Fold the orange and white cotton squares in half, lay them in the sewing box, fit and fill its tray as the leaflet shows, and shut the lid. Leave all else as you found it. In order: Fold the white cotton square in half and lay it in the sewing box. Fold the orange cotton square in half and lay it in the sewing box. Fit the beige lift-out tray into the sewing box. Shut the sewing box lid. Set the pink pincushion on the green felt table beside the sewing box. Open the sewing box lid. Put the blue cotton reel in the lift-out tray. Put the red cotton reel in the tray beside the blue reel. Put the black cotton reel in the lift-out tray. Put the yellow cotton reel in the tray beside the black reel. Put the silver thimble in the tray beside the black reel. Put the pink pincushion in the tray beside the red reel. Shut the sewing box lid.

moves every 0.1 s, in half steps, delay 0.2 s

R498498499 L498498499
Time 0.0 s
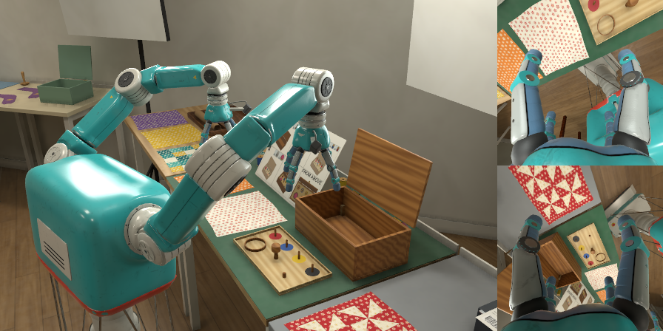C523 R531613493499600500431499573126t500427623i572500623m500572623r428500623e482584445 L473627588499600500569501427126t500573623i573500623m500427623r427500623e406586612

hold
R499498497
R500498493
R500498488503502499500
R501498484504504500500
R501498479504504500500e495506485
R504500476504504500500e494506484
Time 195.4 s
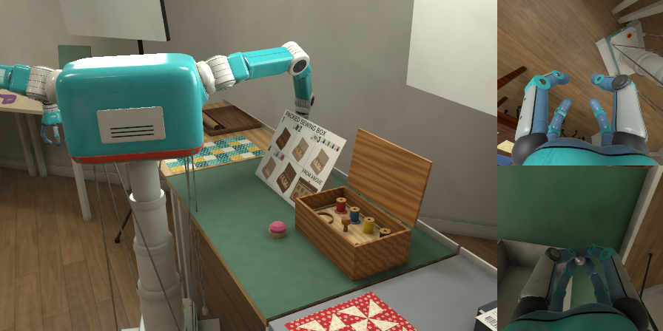C523 R543684726484599501596516475012t500488623i512500623m500514624r486500623e537580676 L305656685500600500592500538045t500529623i529500623m500471623r470500623e259573636

R402460494500484500500i486501492m501481489e500468493
R404468476501484498500i486501492m501481489r517501491e501470491
R407470459499486497500t500513493i486501492m502481489r517501491e504472486
R412472445499488497500i486501492m502481489r517501491e509478479
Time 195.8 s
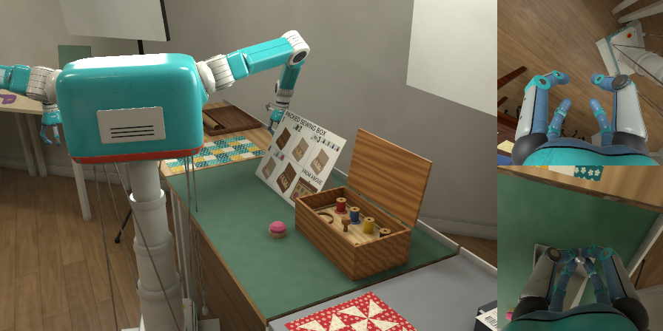C523 R522674726486599500598514487012t500488623i512500623m500514623r487500623e537570675 L305656685500600500592500538045t500529623i529500623m500471623r470500623e259573636

R418474435500492500500i486501493m502481489r517501491
R432478439500496500500i487501493m502481489r517501491
R448482452500498500500i487501493m502481489r517501491
R467488467i487501493m502481489r517501491
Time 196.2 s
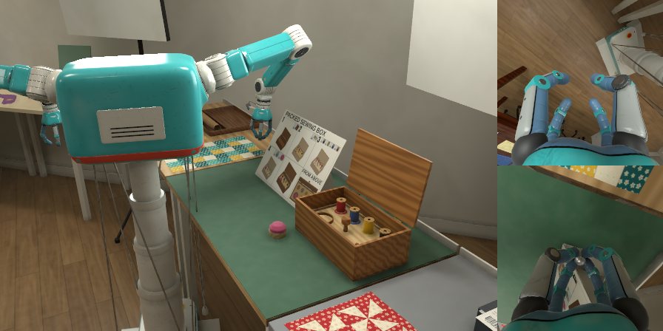C523 R504668714487599499599513494012t500489623i512500623m500514623r487500623e538565671 L304656685500600500592500538045t500529623i529500623m500471623r470500623e259573636

Ri487501493m502481489r517501491
R498496496499500502500i487501493m502481489r517501491
Rt501513493i487501493m502481489r517501491
Rt501513493i487501493m502481489r517501491
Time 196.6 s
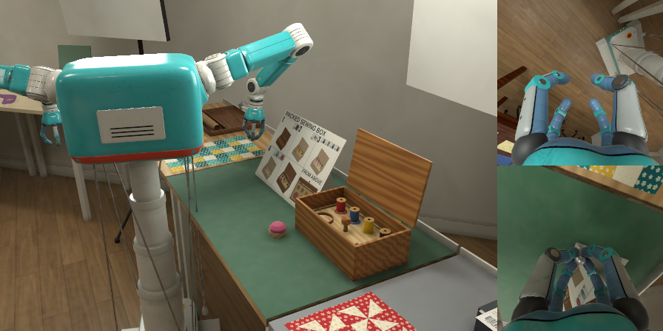C523 R498666708487599499599513495012t500489623i512500623m500514623r487500623e539563669 L304656685500600500592500538045t500529623i529500623m500471623r470500623e259573636

R503498499t501513493i487501493m503481489r517501490 B499501498
Rt501513493i487501493m503481489r517501490 B497501491
Rt501513493i487501493m503481489r517501491 B495501481
Rt501513493i487501493m503481489r517501491 B493500471
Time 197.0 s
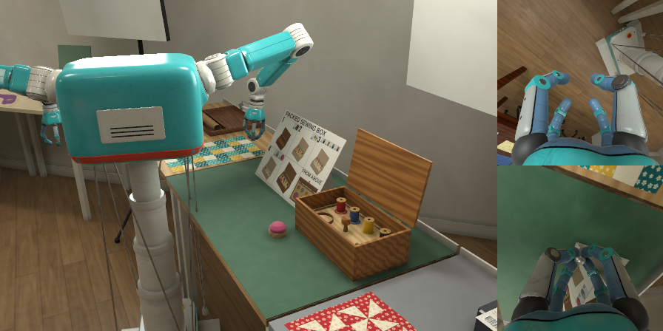C523 R499666708487599498599513494012t500489623i512500623m500514623r487500623e539563668 L305656685500600500593500538045t500529623i529500623m500471623r470500623e259573636

R500498496t501513493i487501493m503481489r517501491 L502496497 B490499462
Rt501513493i487501493m503481489r517501491 B487498454
R501498498t501513493i487501493m503481489r517501491 L502498501 B485497445
Rt501513493i487501494m503481489r517501491 B484496436
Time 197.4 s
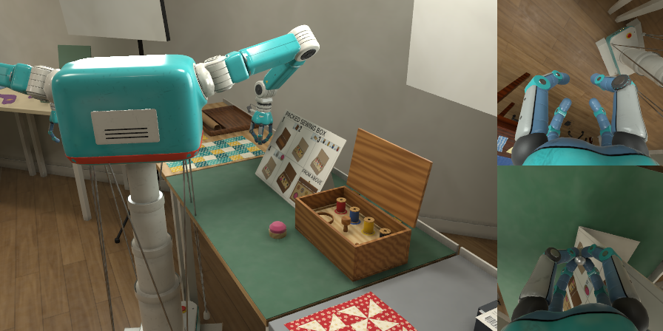C523 R507666694487599500598513485012t500489623i512500623m500514623r487500623e543563653 L312656691500600500596500528045t500529623i529500623m500471623r470500623e261573645

Rt501513493i487501494m503481489r517501491 L502498501 B483495426
R501498498t501513493i487501494m503480489r517501491 B481494418
Rt501513493i487501493m503480489r517501491 B480493409
Rt501513493i487501493m503480489r516501491 B480491401
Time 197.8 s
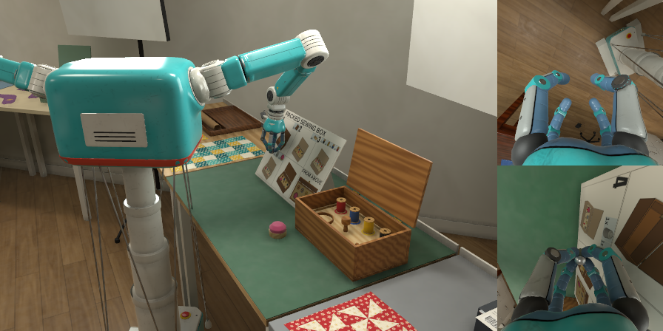C523 R517666669487599502594513469012t500488623i512500623m500514623r487500623e546563624 L325656698500600500599500512045t500529623i529500623m500471623r470500623e267573661

R501498498t501513493i487501493m503480489r516501491 B480490395
R501498498500502500500t501513493i487501493m503480488r516501491 L502498501 B480489393
R501498498t501513493i487501493m503480488r516501491 L502498501500502500500 B481487394
Rt501513493i487501493m503480488r516501491 B482486398
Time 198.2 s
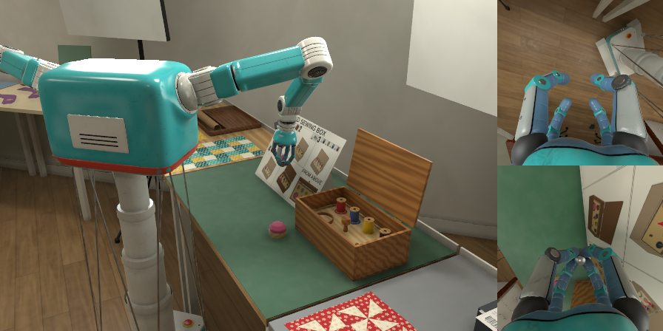C523 R525666635487599505586513450012t500488623i512500623m500514624r487500623e544563586 L342656704500600500600500492045t500529623i529500623m500471623r470500623e278573679

Rt501513493i487501493m503480488r516501491 L500498500 B484484404
Rt501513492i487501492m504480488r516501491 B485483411
Rt501513492i487501492m504480488r516501491 L500498500 B486481420
Rt501513493i487501493m504480488r516501491 B488480429
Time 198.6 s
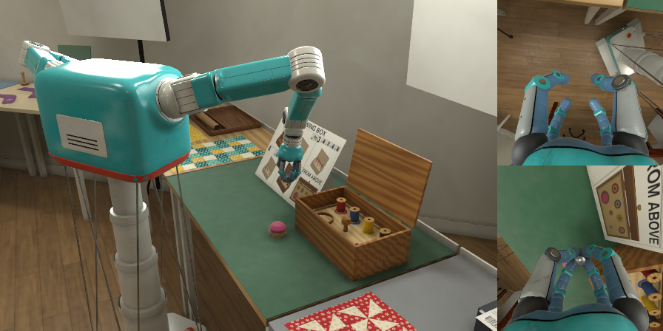C523 R526666602489599507573513433012t500488623i512500623m500514623r487500623e534563550 L362656708500600500595500470045t500529623i529500623m500471623r470500623e294573698

R499498502t501513493i487501493m504480488r516501491 B491478441
Rt501513493i487501493m504480488r516501491 L500498500 B493477455
Rt501513492i487501493m504480488r516501491 L500498500500498500500 B495476473
R498496503500498500500t501513492i487501493m504480488r516501491 L496498500
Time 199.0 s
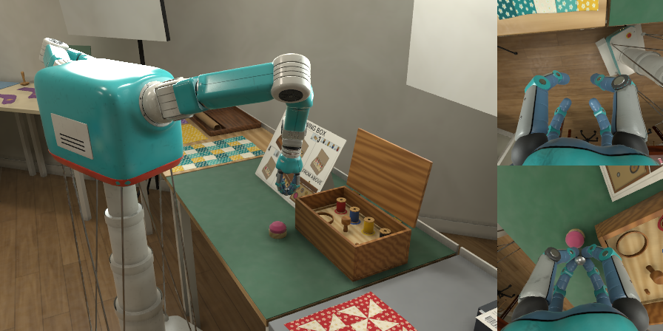C523 R523666581490599509562513423012t500488623i512500623m500514623r487500623e523563526 L376656709500600500590500457045t500529623i529500623m500471623r470500623e309573709

Rt501513492i487501493m504480488r516501491
Rt501513493i487501493m504480488r516501491
Rt501513493i487501493m504480488r516502491
Rt501513493i487501493m504480488r516502491
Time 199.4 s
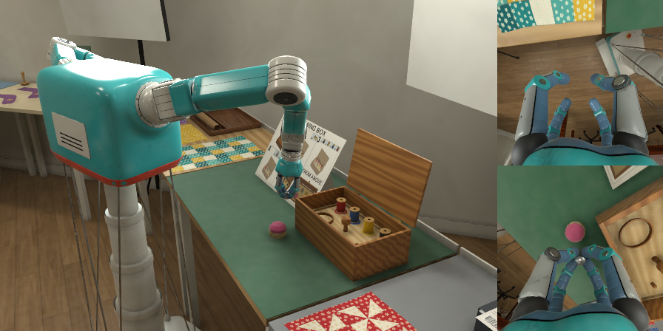C523 R523666578490599509560513421012t500488623i512500623m500514623r487500623e519563520 L380656710500600500589500454045t500529623i529500623m500471623r470500623e314573713

R500498500t501513493i487501493m504480488r516502492 L497498501
Rt501513493i487501493m504480488r515502492
Rt501513493i487501493m504480488r515502492
Rt501513493i487501493m504480488r515502492
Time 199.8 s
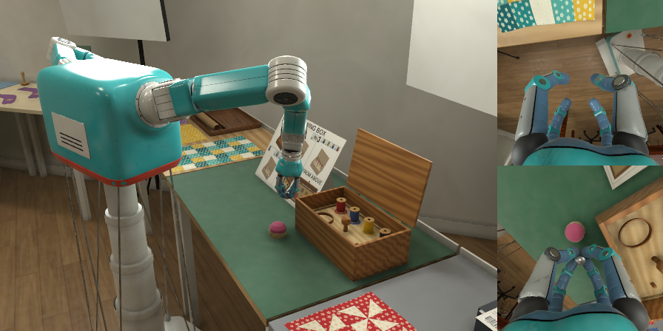C523 R523666578490599509560513421012t500488623i512500623m500514623r486500623e519563520 L380656710500600500589500454045t500529623i529500623m500471623r470500623e314573713

Rt501513493i487501493m504480488r515502492
R510498492500498500500t501513493i487501493m504480488r515502492 B500500500
R526498479500496500500t501513493i487501493m504480488r515502492
R547498468498492499500t501513493i487501493m504480488r515502492
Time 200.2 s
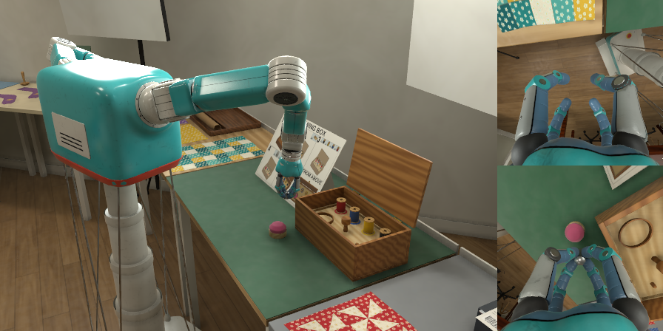C523 R523666578490599509560513421012t500488623i512500623m500514623r486500623e519564520 L380656710500600500589500454045t500529623i529500623m500471623r470500623e314573713

R561494447498490499500t501513493i487501493m504480488r515502492 L501496498
R571494434499490497500t501513493i486501493m505480488r515502492 L500496496
R576498435499488497500t501513493i486501493m505480488r515502492
R577504440498486499500t501513493i486501493m505480488r515502492
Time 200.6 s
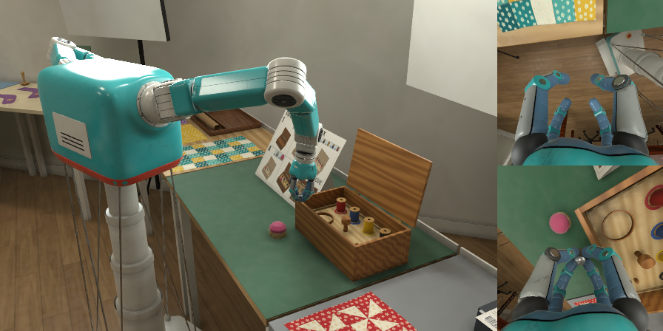C523 R533666571490599508564512425012t500488623i512500623m500514623r486500623e518564517 L380656711500600500589500455045t500529623i529500623m500471623r470500623e314573713

R575510436498486499500t501513493i486501493m505480488r515502492
R571516434499486497500t501513493i486501493m505480488r515502492 L497496498
R568520432499486497500t501513493i486501493m505480488r515502492 L495496497
R567522436499486497500t501513493i486501493m505480488r515502492e512524518 L496498500
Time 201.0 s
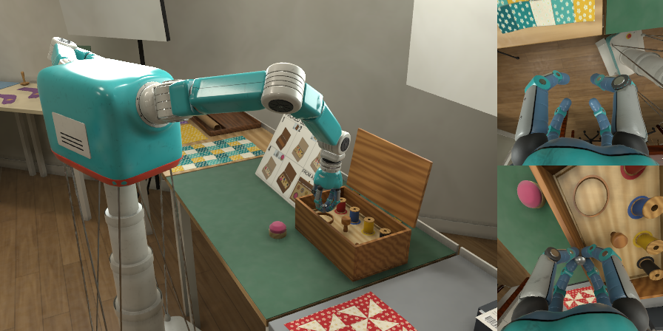C523 R551668555491599506572511431012t500488623i512500623m500514623r486500623e517566514 L381656710500600500589500454045t500529623i529500623m500471623r470500623e314573714

R564524439498486499500t501513493i486501492m505480488r515502492
R555522445497488498500t501513493i486501492m505480488r515502492
R539522458499492497500t501513493i486501492m505480488r515502492
R524526475t501513493i487501493m505480488r515502492
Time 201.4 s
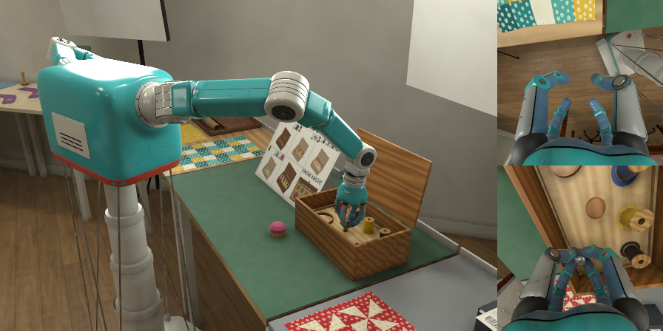C523 R566674541491600504578510439012t500488623i512500623m500514623r486500623e519572517 L380656710500600500589500454045t500529623i529500623m500471623r470500623e314573713

R509534489t501513493i487501493m505480488r515502492
R502532497498498499500t501513493i487501493m505480488r515502492
R500516500t501513493i486501493m505480488r515502492
Rt501513493i486501493m505480488r515502492
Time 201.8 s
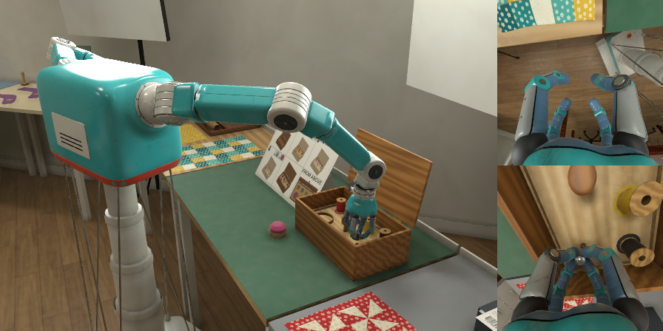C523 R570681536492600504580509441012t500488623i512500623m500514623r486500623e521579520 L380656710500600500589500454045t500529623i529500623m500471623r470500623e314573713

Rt501513493i486501493m505480488r515502492
Rt501513493i486501492m505480488r515502492
R498500499t501513493i486501492m505480488r515502492
R499504502t501513493i486501492m505480488r515502492
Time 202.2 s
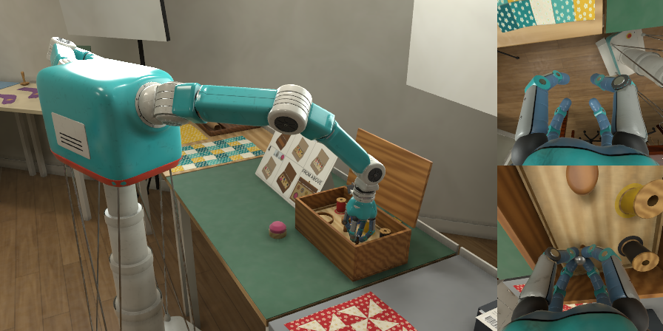C523 R570682536492600504581508441012t500488623i512500623m500514623r486500623e521581520 L380656710500600500589500454045t500529623i529500623m500471623r470500623e314573713

R498508503t501513493i487501493m505480488r515502492
R499508502t501513493i487501493m505480488r515502492
R499508502t501513493i487501493m505480488r515502492
R500508500t501513493i487501493m505480488r515502492
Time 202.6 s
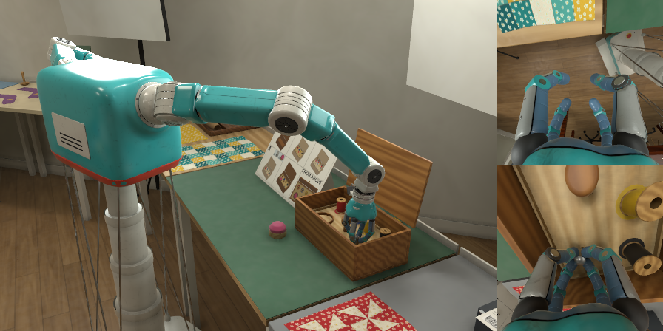C523 R570684537492600504581508441012t500488623i512500623m500514623r486500623e522582521 L380656710500600500589500454045t500529623i529500623m500471623r470500623e314573713

R499510502t501513493i487501493m505480488r515502492
R497510501t501513493i487501493m505480488r515502492
R498510499t501513493i486501492m505480488r515502492
R498508499t501513493i487501493m505480488r515502492
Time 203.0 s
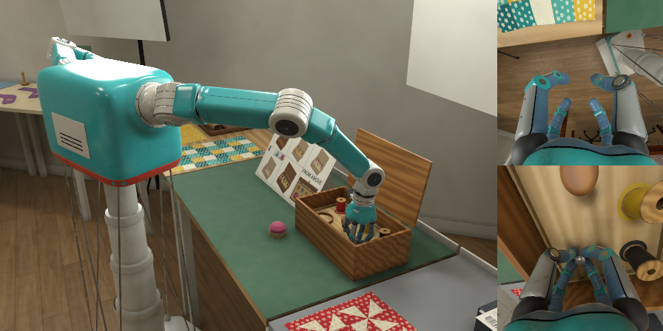C523 R570686537492600504580508441012t500488623i512500623m500513623r486500623e522584522 L380656710500600500589500454045t500529623i529500623m500471623r470500623e314573713

R500504500t501513493i487501493m505480488r515502492
Rt501513493i487501493m505480488r515502492
Rt501513493i486501493m505480488r515502492
Rt501513493i486501493m505480488r515502492
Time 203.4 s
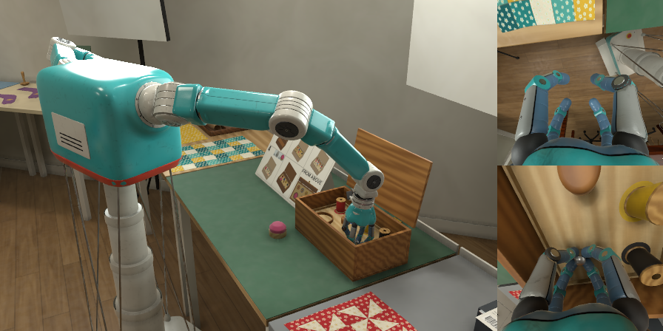C523 R570687537492600504581508441012t500488623i512500623m500513623r486500623e522585522 L380656710500600500589500454045t500529623i529500623m500471623r470500623e314573713

R500498500t501513493i487501493m505480488r515502492
Rt501513493m505480489r515502492
Rt501513492i486501492m505480488r515502491
Rt501513492i486501492m505480488r515502491
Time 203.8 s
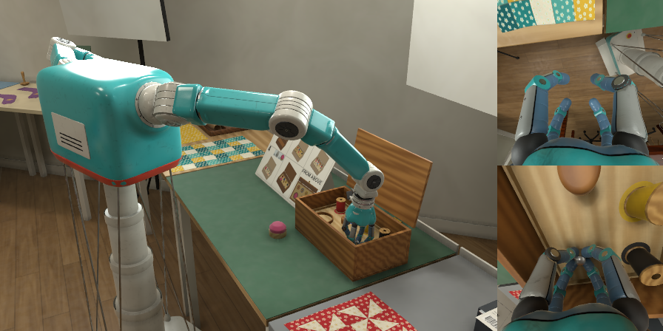C523 R570687537492600504581508441012t500488623i512500623m500513623r486500623e522585522 L380656710500600500589500454045t500529623i529500623m500471623r470500623e314573713

Rt501513493m505480489r515502492
Rt501513493i487501493m505480488r515502492
Rt501513493i487501493m505480488r515502492
Rt501513493i487501493m505480488r515502492
Rt501513493i487501493m505480488r515502492
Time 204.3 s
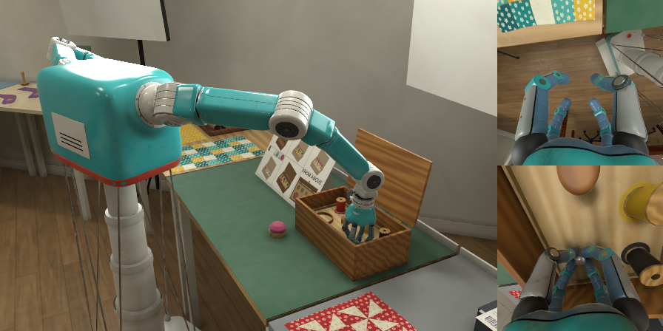C523 R570687537492600504581508441012t500488623i512500623m500513623r486500623e522585523 L380656710500600500589500454045t500529623i529500623m500471623r470500623e314573713

Rt501507497i493500497m503490495r508501497
Rt500500499i499500500m500499500r501500500
Rt500499500i501500500m500501500r499500500
Rt500497500i503500500m500502500r497500500
Rt500497499i504500499m500503499r496500499
R498498499t500492499i509500499m500508499r492500499
Rt500484500i516500500m500515500r485500500
Rt500478500i523500500m500522500r478500500
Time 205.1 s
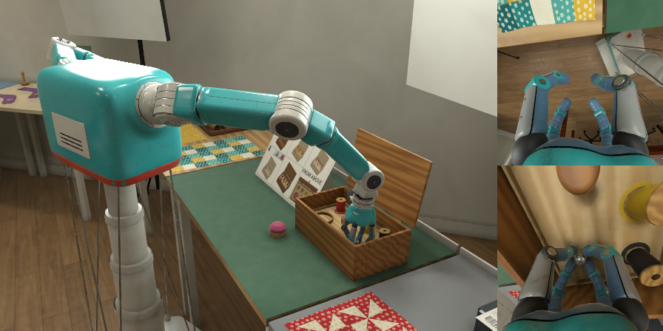C523 R570688537492600504581508441019t500485623i515500623m500516623r483500623e522585523 L380656710500600500589500454045t500529623i529500623m500471623r470500623e314573713

Rt500479500i522500500m500521500r479500500
Rt500486500i516500500r486500500
Rr491500500
Rr493500500
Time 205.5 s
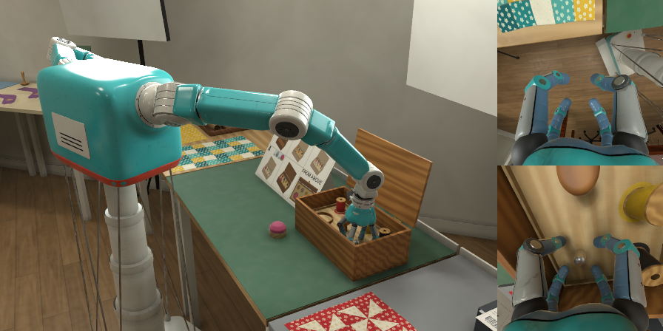C523 R571687537492600504581508441062t500462623i537500623m500537623r464500623e522585522 L380656710500600500589500454045t500529623i529500623m500471623r470500623e314573713

Rr493500500
hold
Rr493500499
hold
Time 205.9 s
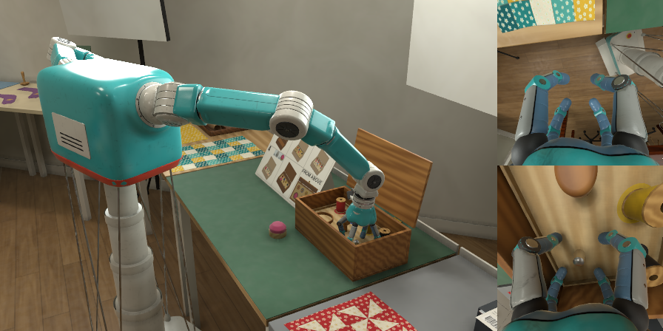C523 R571687537492600504581508442071t500458623i543500623m500542623r459500623e522585523 L380656710500600500589500454045t500529623i529500623m500471623r470500623e314573713

R496486495r494500499
R494466494
R492452497500500500500 L497496498
R488454504500498500500
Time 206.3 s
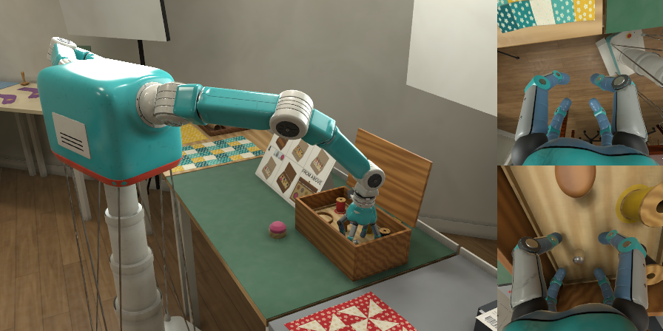C523 R571686538492600504581509442071t500457623i543500623m500542623r457500623e522585522 L380656710500600500589500454045t500529623i529500623m500471623r470500623e314573713

R477456516498494499500
R462448533498488496500
R447446549499484494500r498500500
R432452556499482494500r501500500 L498498499
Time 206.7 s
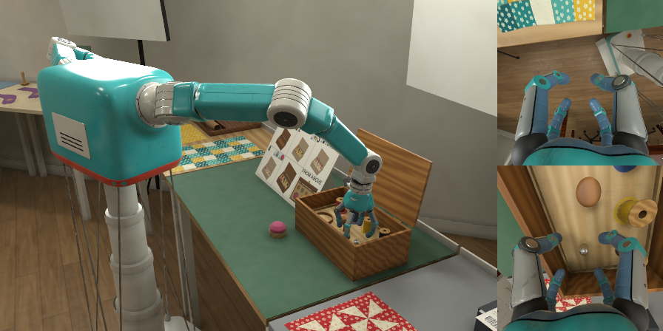C523 R568676540493600503583507445072t500457623i543500623m500542623r455500623e521577519 L380656710500600500589500454045t500529623i529500623m500471623r470500623e314573713

R423468560497480493500r503500500
R415486557497480493500r504500500
R408498554499484494500e496484500
R405504551499490497500
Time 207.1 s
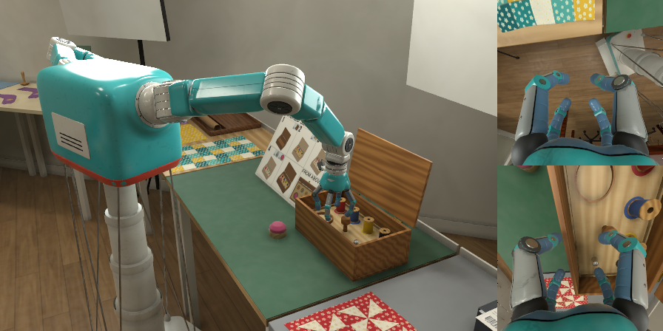C523 R553668553498600500590502457072t500457623i543500623m500542623r455500623e517567513 L380656710500600500589500454045t500529623i529500623m500471623r470500623e314573713

R409512553500494500500
R414522556
R421532559
R426542559
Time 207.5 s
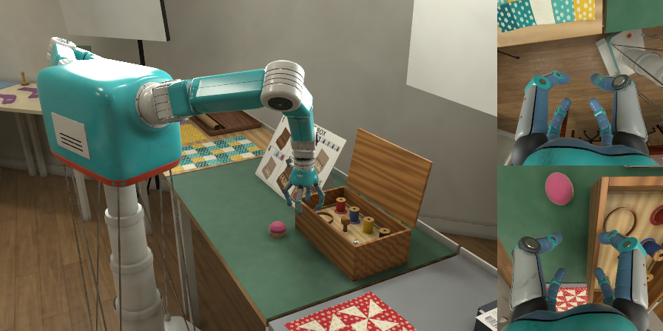C523 R533670564500600500593500464072t500457623i543500623m500542623r457500623e517565514 L380656710500600500589500454045t500529623i529500623m500471623r470500623e314573713

R440542552501500498500
R456538538
R473526523e513518539
R490510508502500501500
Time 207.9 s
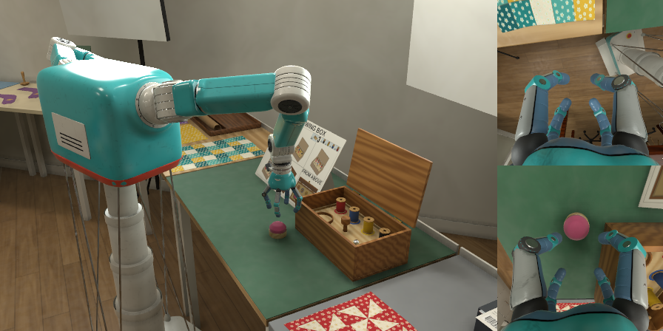C523 R519678575500600500593500464072t500457623i543500623m500542623r457500623e522571526 L380656710500600500589500454045t500529623i529500623m500471623r470500623e314573713

hold
hold
hold
R497522501
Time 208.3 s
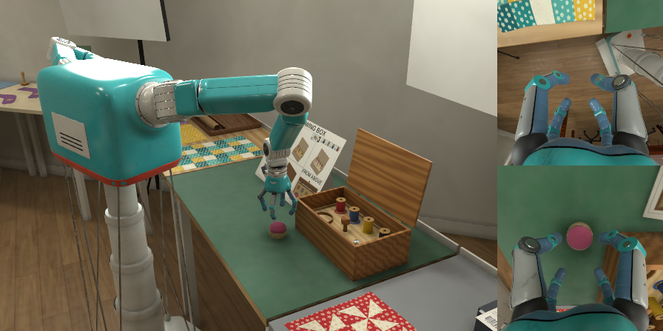C523 R516682578500600500593500464072t500457623i543500623m500542623r457500623e524573531 L380656710500600500589500454045t500529623i529500623m500471623r470500623e314573713

R496546502
R496558502
R499556502
R499552502
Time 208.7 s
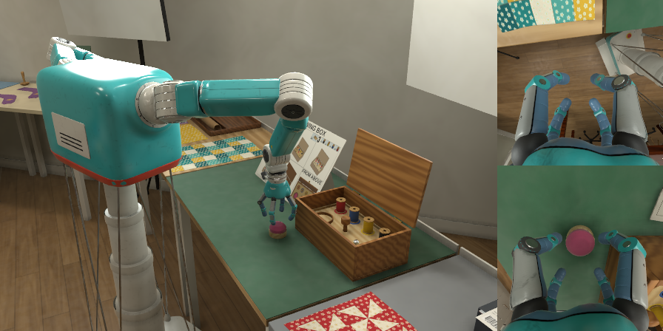C523 R516689578500600500593500464072t500457623i543500623m500542623r457500623e525577534 L380656710500600500589500454045t500529623i529500623m500471623r470500623e314573713

R498546499
R498526499
hold
R500498500
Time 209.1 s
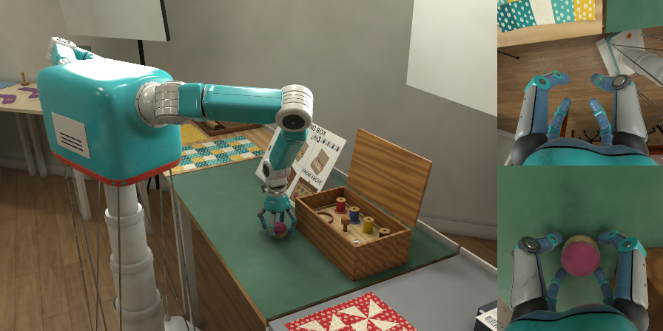C523 R515700579500600500593500464072t500457623i543500623m500542623r457500623e526586538 L380656710500600500589500454045t500529623i529500623m500471623r470500623e314573713

hold
Rt500504500i496500500m500496500r504500500
Rt500505500i495500500m500495500r505500500
Rt500505500m500495500
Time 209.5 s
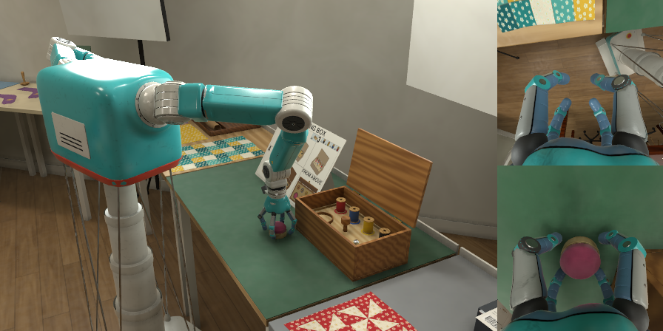C523 R515700579500600500593500464071t500457623i543500623m500542623r457500623e526587539 L380656710500600500589500454045t500529623i529500623m500471623r470500623e314573713

Rt500505500i495500500m500495500r505500500
Rt500505500i495500500m500495500r504500500
Rt500505500i495500500m500495500r504500500
Rt500505500i495500500m500495500r504500500
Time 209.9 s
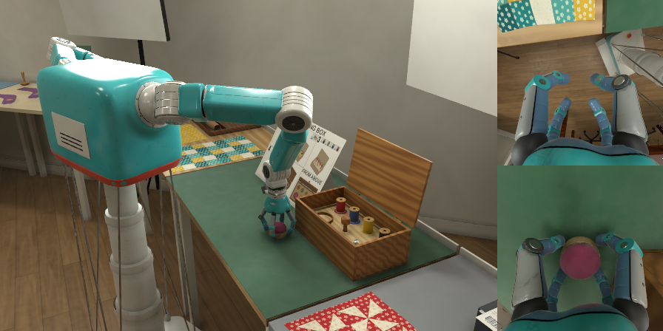C523 R515700579500600500593500464060t500464623i537500623m500537623r463500623e526587539 L380656710500600500589500454045t500529623i529500623m500471623r470500623e314573713

Rt500505500i495500500m500498500r504500500
Rt500499500i495500500m500501500r501500500
Rt500504499i495500499m500494499r505500500
Rt500511497i486500496m500484496r514500497
